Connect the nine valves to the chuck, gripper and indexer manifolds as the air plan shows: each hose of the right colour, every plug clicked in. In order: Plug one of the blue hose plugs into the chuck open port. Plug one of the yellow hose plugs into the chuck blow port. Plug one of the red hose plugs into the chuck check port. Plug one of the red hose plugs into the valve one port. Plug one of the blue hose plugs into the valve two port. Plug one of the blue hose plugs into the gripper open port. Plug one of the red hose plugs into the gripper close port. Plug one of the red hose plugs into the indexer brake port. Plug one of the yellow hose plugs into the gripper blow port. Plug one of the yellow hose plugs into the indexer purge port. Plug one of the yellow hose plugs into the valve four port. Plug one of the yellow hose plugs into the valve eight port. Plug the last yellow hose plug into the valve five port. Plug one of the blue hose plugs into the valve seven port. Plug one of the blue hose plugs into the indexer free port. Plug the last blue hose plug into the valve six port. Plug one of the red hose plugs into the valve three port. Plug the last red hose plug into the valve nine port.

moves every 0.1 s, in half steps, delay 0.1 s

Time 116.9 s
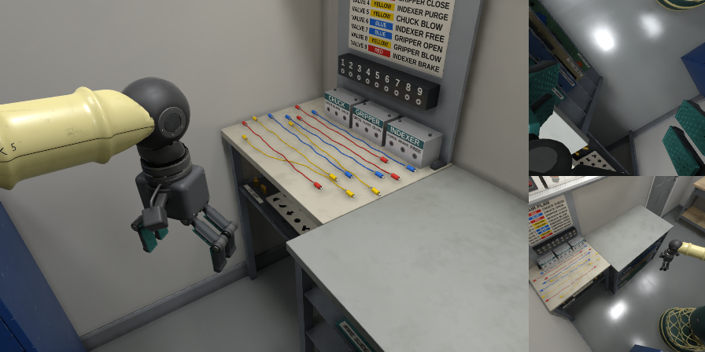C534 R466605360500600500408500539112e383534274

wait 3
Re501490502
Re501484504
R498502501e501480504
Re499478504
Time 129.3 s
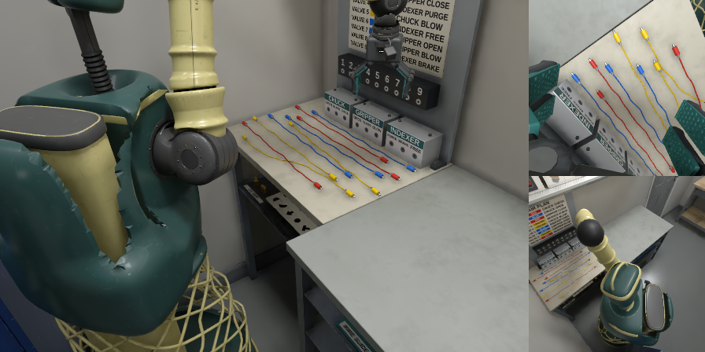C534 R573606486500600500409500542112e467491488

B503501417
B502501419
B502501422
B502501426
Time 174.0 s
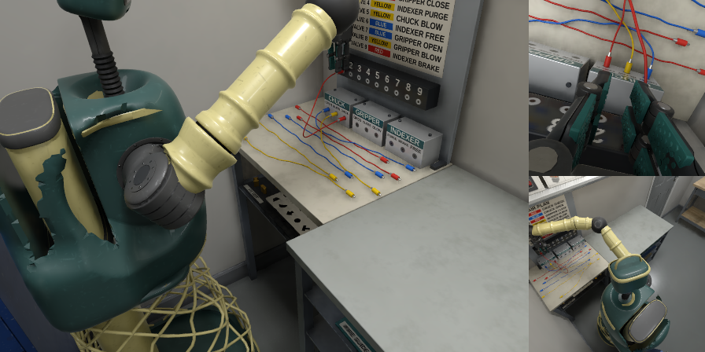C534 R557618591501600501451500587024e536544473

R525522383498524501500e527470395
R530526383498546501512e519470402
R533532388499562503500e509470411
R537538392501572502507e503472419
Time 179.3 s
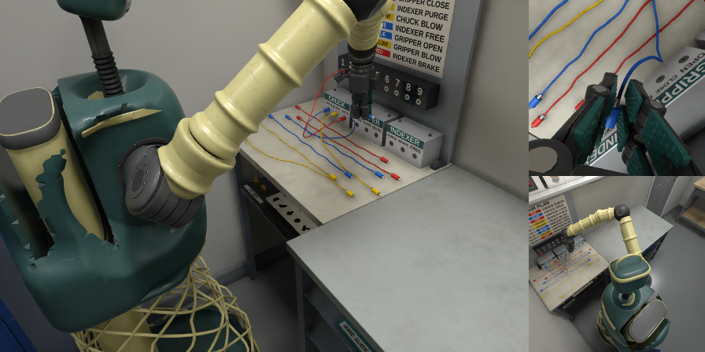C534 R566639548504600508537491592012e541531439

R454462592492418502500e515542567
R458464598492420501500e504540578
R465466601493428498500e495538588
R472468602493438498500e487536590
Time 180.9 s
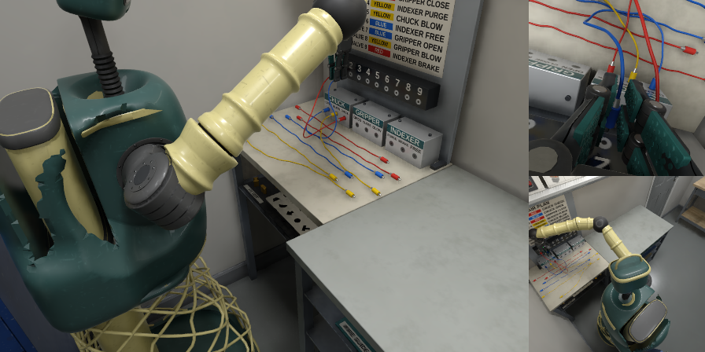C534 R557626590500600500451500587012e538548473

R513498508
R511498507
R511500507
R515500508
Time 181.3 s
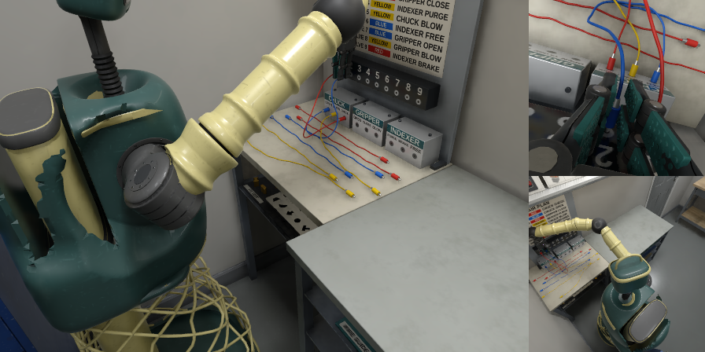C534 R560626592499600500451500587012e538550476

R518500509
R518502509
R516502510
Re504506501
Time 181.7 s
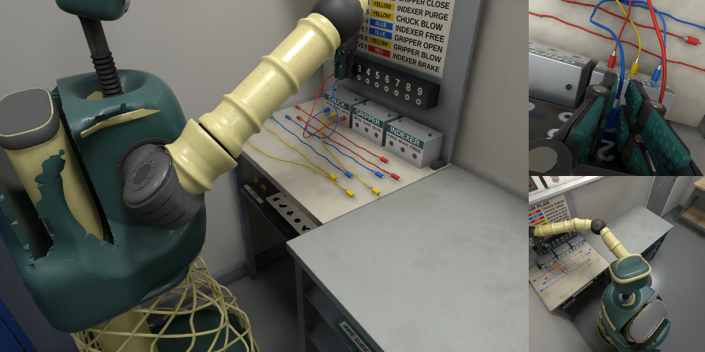C534 R562626593499600499451500587012e538552478

hold
hold
R504500501
R499500498
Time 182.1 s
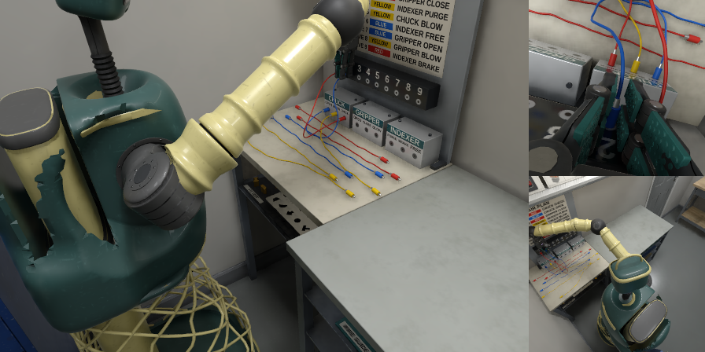C534 R562626594499600499451500587012e538552477

R497500499
R497500499
hold
hold
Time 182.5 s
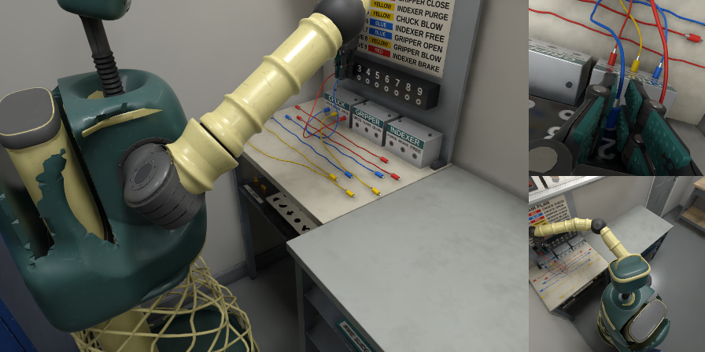C534 R562626593500600500451500587012e538551477

R500500500500500500512
hold
hold
R500500500
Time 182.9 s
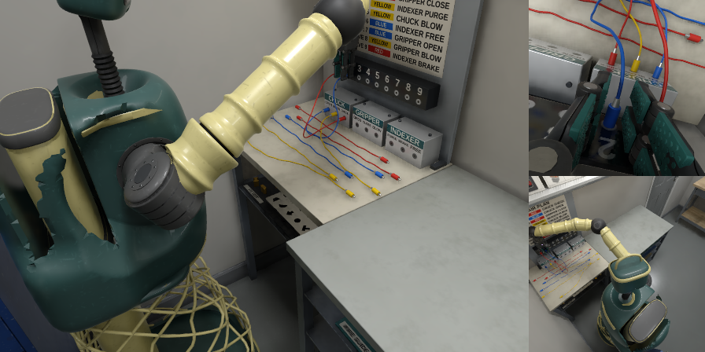C534 R562626593500600500451500587024e538551477

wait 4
R500486500
R499472498
R501462489
R502462474
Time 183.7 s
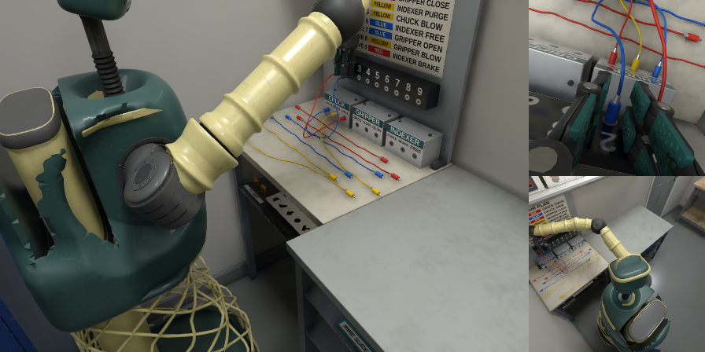C534 R562622593500600500451500587024e537549476

R507474443e518476444
R508492415e528474417
R513508395501502502500e531472400
R513518389498508501506e528474397
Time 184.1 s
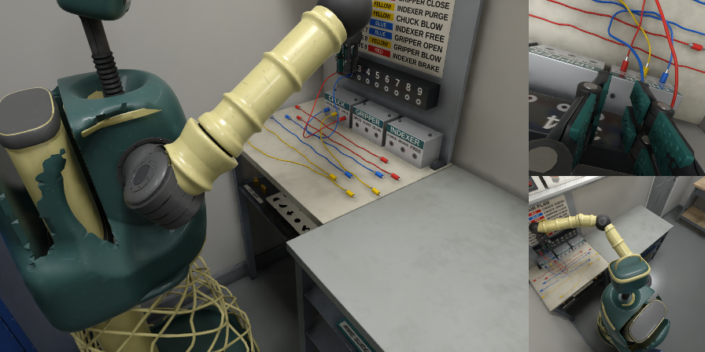C534 R563618582500600500451500587024e540545465

R512530387498530501500e521474401
R513540391498554501513e510470406
R513544395501570502500e501470418
R511544404501576502507e494468428
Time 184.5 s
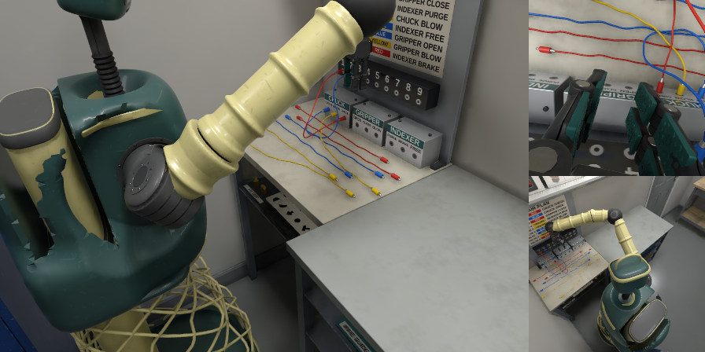C534 R566625556500600500477500597037e545536439

R509544411498578501500e488470443
R508546415498578501506e485470452
R509550417498578501500e484472457
R511550417498578501507e484474463
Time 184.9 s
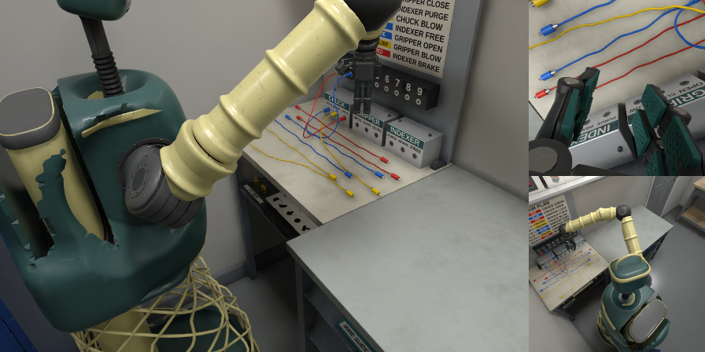C534 R568634538500600501528499596051e543532430

R512558414498578501500e483476468
R512562414500574500500e484480471
R512562420500558500500e490486476
R511556431500542500500e496496482
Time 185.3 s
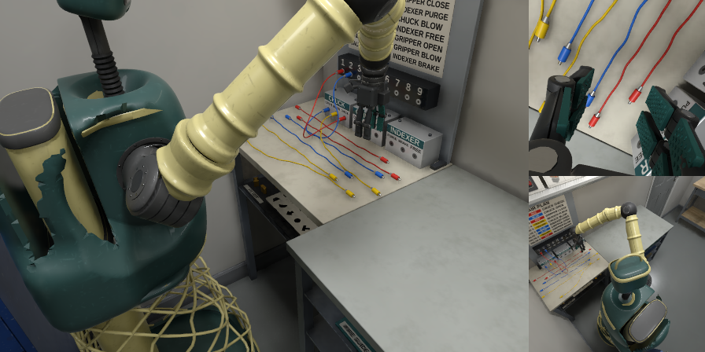C534 R571649518500600500580500561059e539526421

R509544451498522501500e502502487
R507530468e505506490
R504514486e504504494
R501502496499500498500e501500497
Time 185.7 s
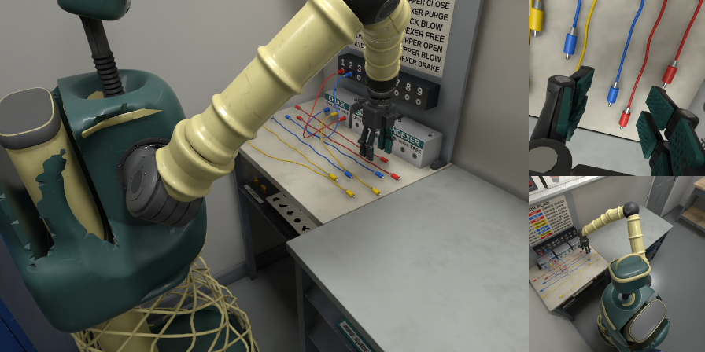C534 R573657508499600500587501549059e540527418

Re500498500
hold
hold
hold
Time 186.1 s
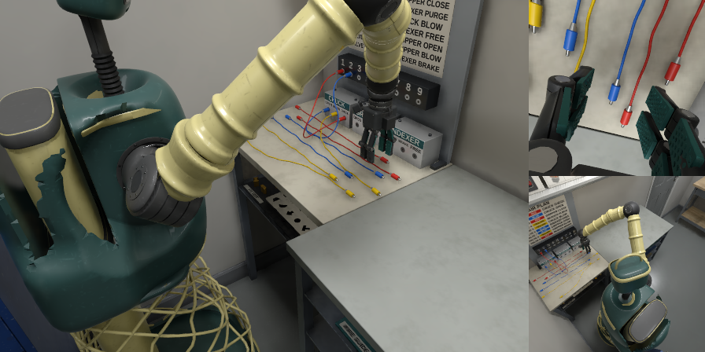C534 R573657508500600500587500549059e540527418

R499514503500500500465
R499530503500498500500
R499544503
R501550502500498500500
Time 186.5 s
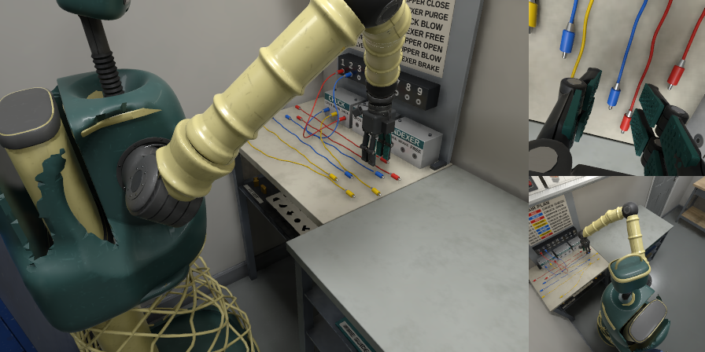C534 R573663508500600500587500549023e541528421

R500548500500498500500e518524515
R500540500
R498530501
R498520501
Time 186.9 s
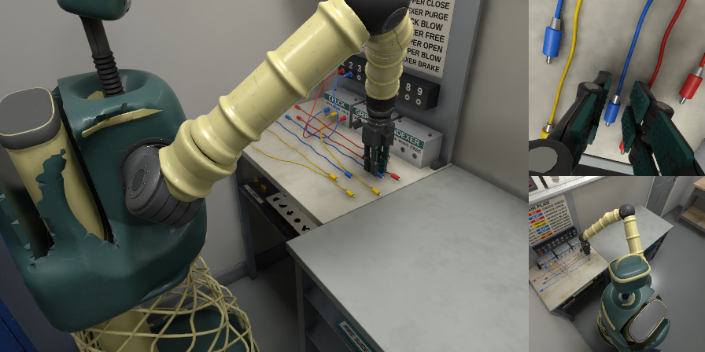C534 R573672508500600500587500550024e544533425

R498510501
R500506500
R500504500500500500490
R500504500500500500476
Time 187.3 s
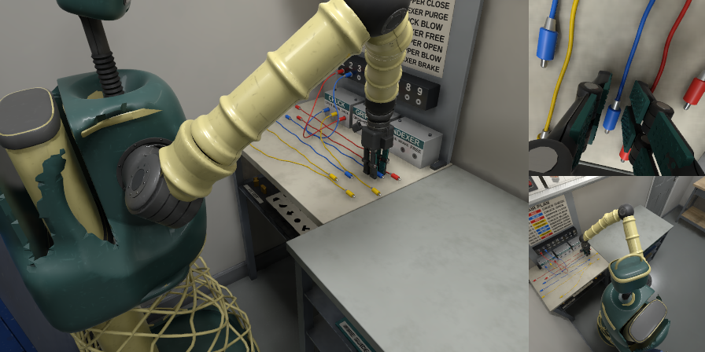C534 R573673508500600500586500550024e545533425

hold
hold
hold
hold
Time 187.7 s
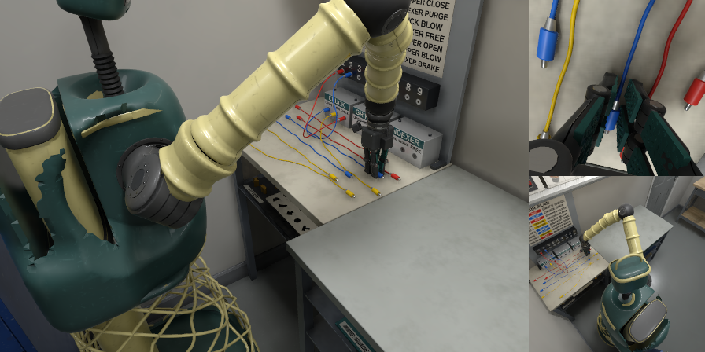C534 R573673508500600500586500550012e545533425

R500490500
R501476502500496500500
R496458514500486500500e494492483
R489448531500474500500e498496486
R482446554500456500500e501502504
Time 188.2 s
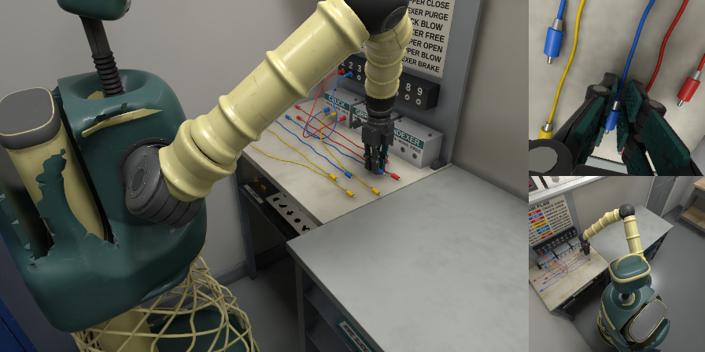C534 R573669509500600500584500554012e544532423

R478450574500438500500e508510518
R473460584498428501500e514522529
R471470585500424500500e518530536
R471482585500424500500e520534542
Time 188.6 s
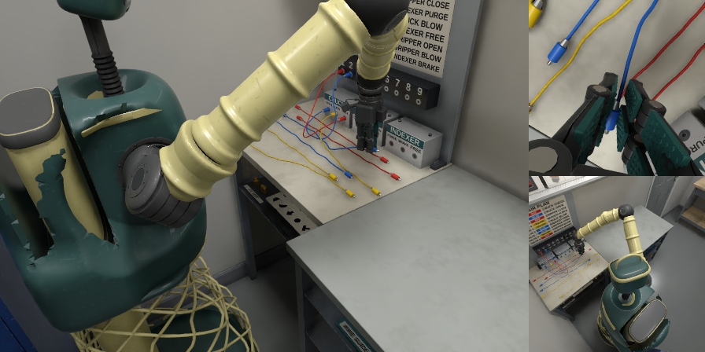C534 R568658524500600500554500584012e545534426

R474490588502424499500e520538548
R472502591501422502500e520544557
R472510591500424500500e518548563
R473520593502428499500e516552568
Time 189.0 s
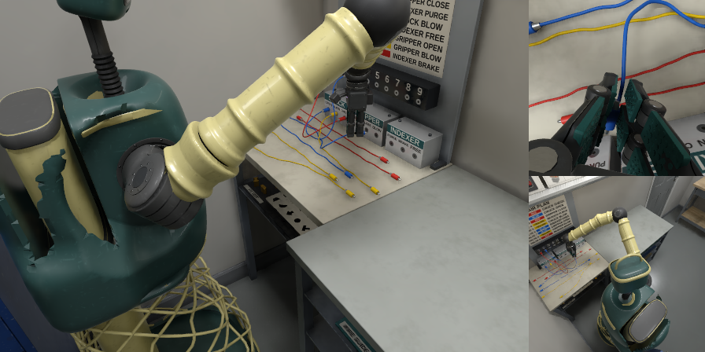C534 R562655543500600499499501600012e549542437

R476528590502436499500e511554572
R484534574500456500500e506548565
R493536557502476499500
R500528534502490499500
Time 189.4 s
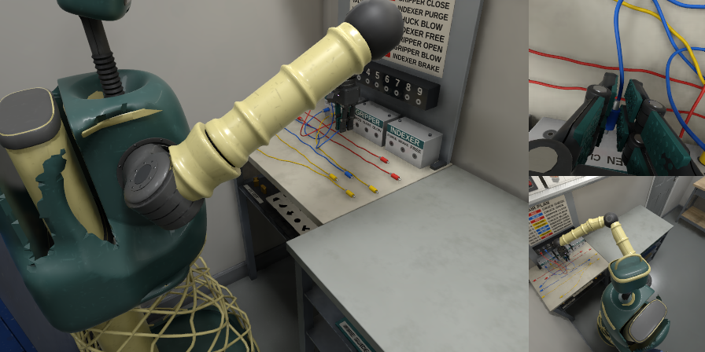C534 R558661561500600499455501589012e551553452

R503518516
R504510505
hold
R500500500
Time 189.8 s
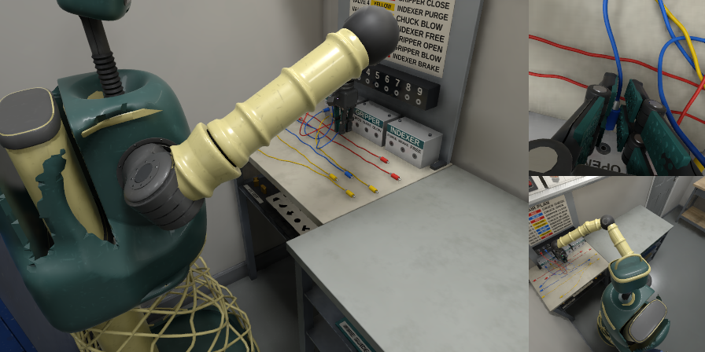C534 R558666566500600500451500587012e551557458

hold
R501500502
R507500510
R516502516
R518502517
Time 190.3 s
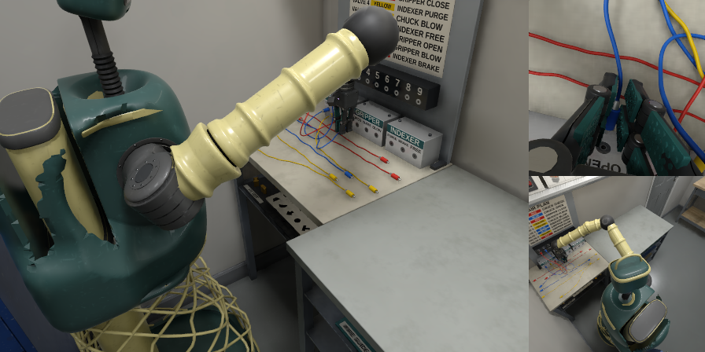C534 R559666567500600500451500587012e551557458

R516500512502500499500
R515500508
R514500506e506512500
R513500506
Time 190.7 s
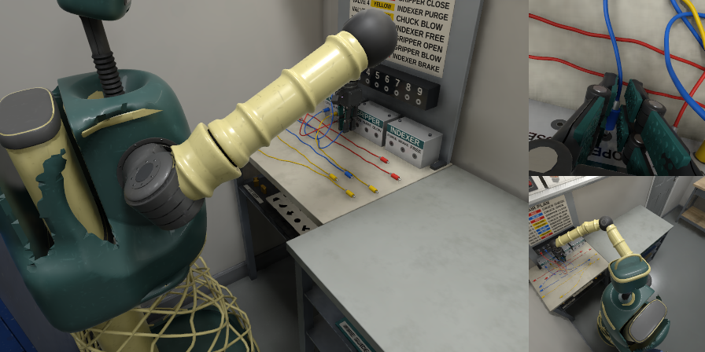C534 R563666570500600500451500587012e551559460

R514498510
R516498510
R516500512
R516500510
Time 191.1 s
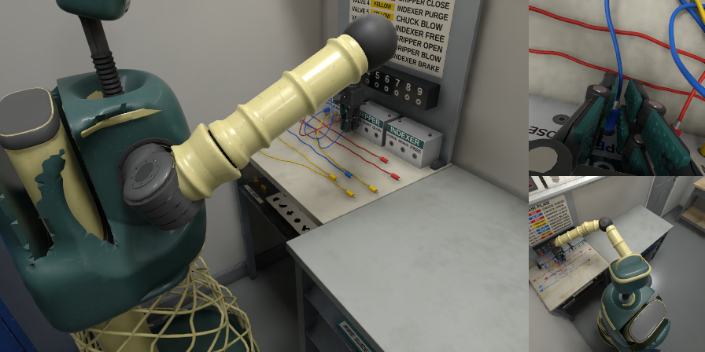C534 R564666571499600499451500587012e552561461

hold
hold
R503498503
R497498499
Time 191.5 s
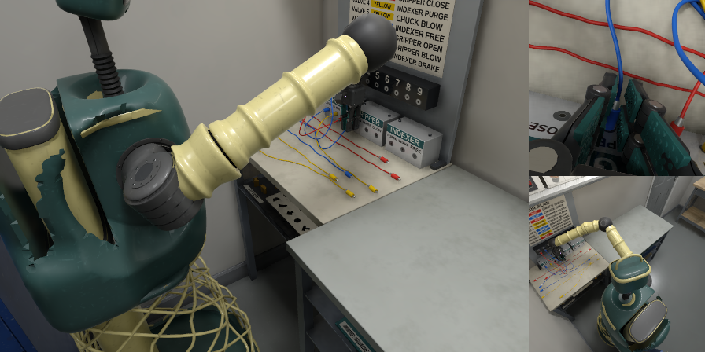C534 R565666571499600500451500587012e552561461

hold
R496498499
hold
hold
R498498501500500500512
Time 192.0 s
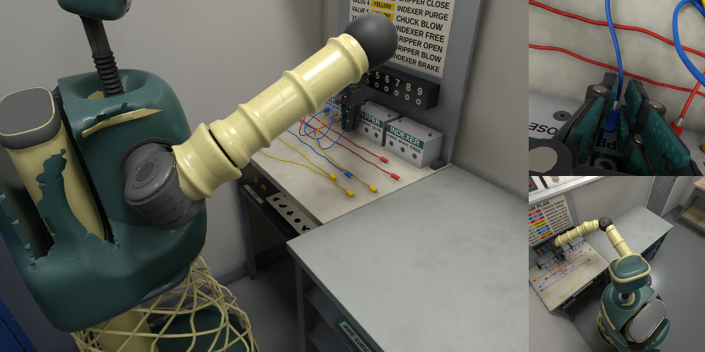C534 R565666571500600500451500587012e552560461

R500498500
hold
hold
hold
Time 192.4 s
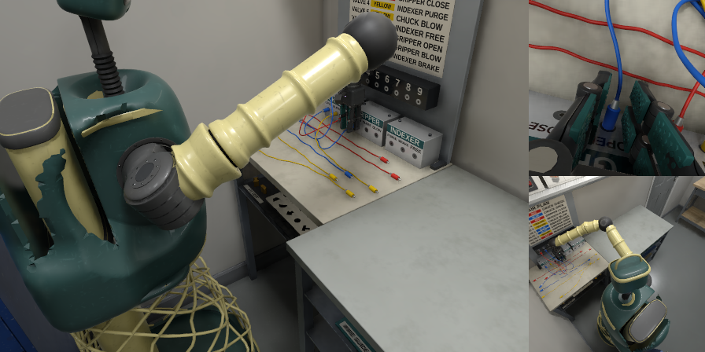C534 R565666571500600500451500587024e552560461

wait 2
R500486500
R499472498500502500500
R496454489500512500500e496474480
R492444475500526500500e492462469
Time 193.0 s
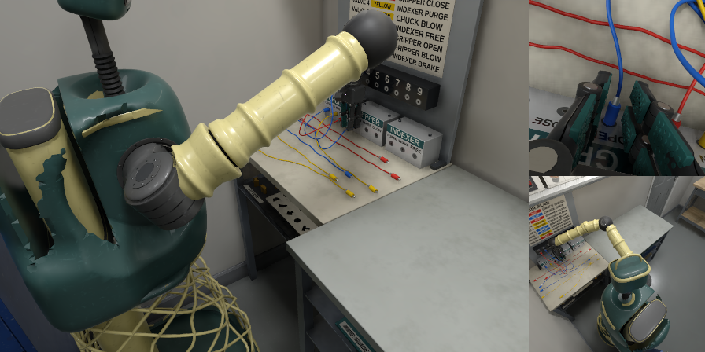C534 R565663571500600500452500588024e551559460

R494440454500548500500e485442454
R491446433501566502509e480430443
R496456423501576502500e478430438
R503470419498580501517e475438443
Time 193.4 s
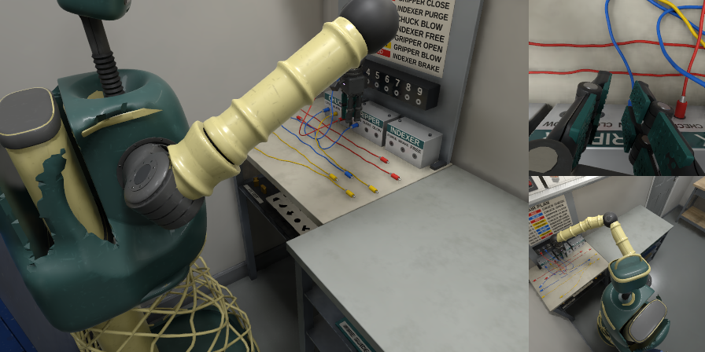C534 R564651561500600501483499599026e548547451

R515484422498580501500e477448449
R524496423499580503510e479456454
R535508426501580502500e483466461
R544520429498578501505e488476470
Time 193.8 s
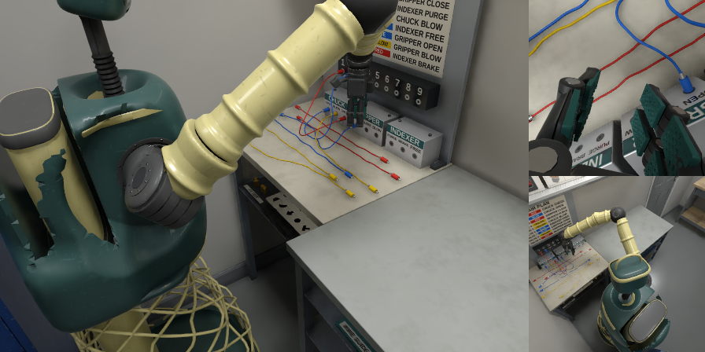C534 R566647544500600501542499591053e544535439

R551534437498568501500e496490482
R552542447500554500500e505502488
R540538462500532500500e510510491
R526526475
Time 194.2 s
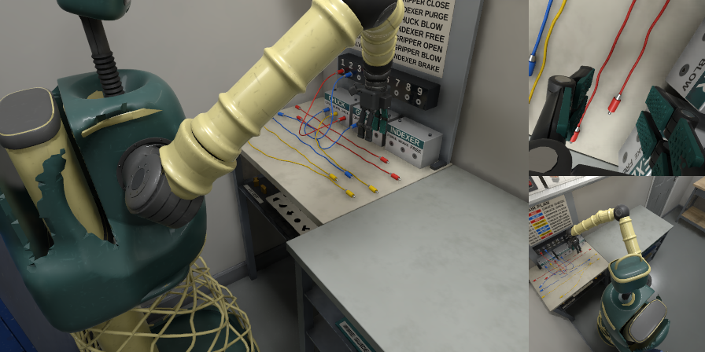C534 R578655529500600501583500556058e543533433

R511512490
R503504497
hold
hold
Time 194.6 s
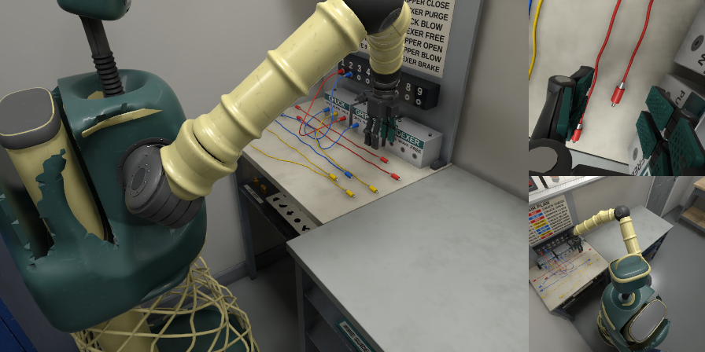C534 R580658527500600501584500555058e544534433

R503512503500504500466
R508526506500506500500
R508542506497508499500
R506550504497510499500e510522526
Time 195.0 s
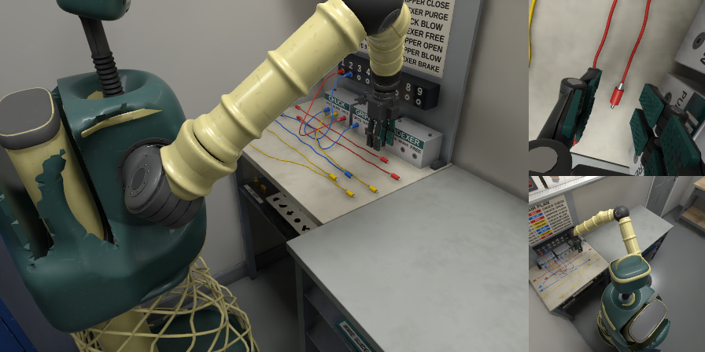C534 R582661528500600500585500552024e545536436

R503546503500508500500
R502538499
R500528500
R498520501
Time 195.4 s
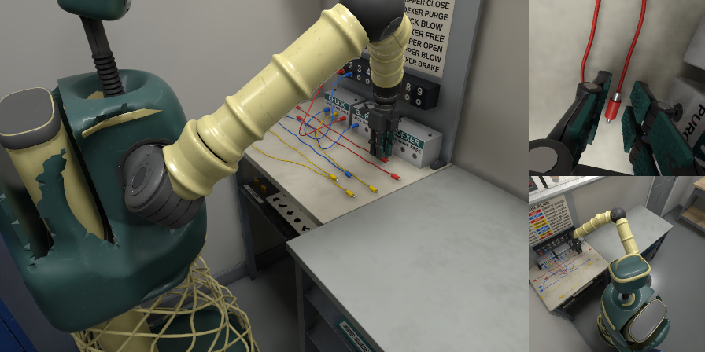C534 R582670528500600500587500548024e547540439

R498512501
R498506501
R500502500
R500502500499502498490
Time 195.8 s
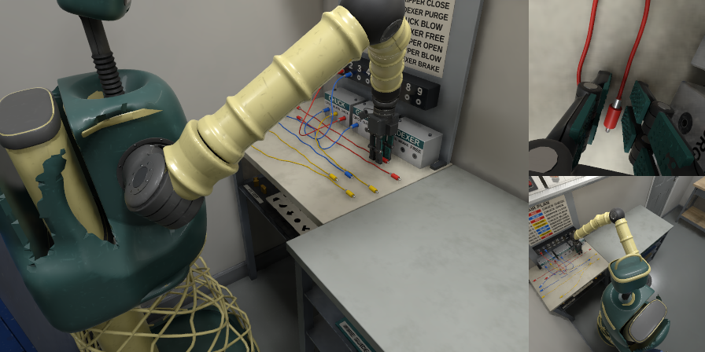C534 R582673528500600500587500549024e547541440

R500502500499502498490
R500502500500500500477
hold
hold
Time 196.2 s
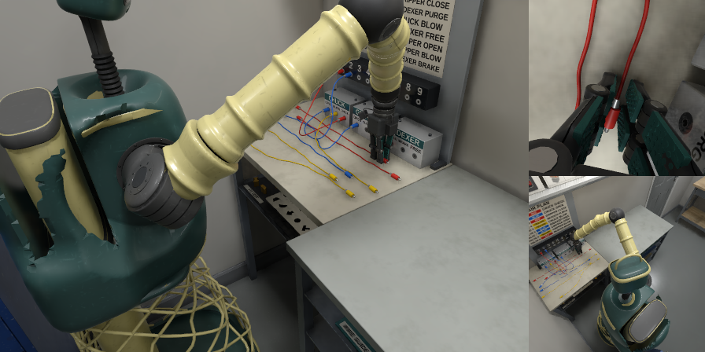C534 R582673528500600500588500548013e547541441

hold
hold
hold
R501486502500498500500
